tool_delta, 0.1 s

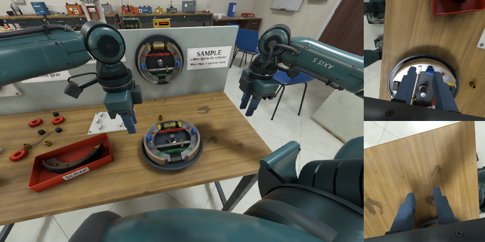R 222 291 376, 0 100 0, 18 0 -98, 30. L -141 273 281, 1 100 0, -19 0 98, 28. Base. Head -29 43. Camera 436, 0 68 73, 100 0 0

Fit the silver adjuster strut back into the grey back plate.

R500500500 L505501498500500500500 E501500
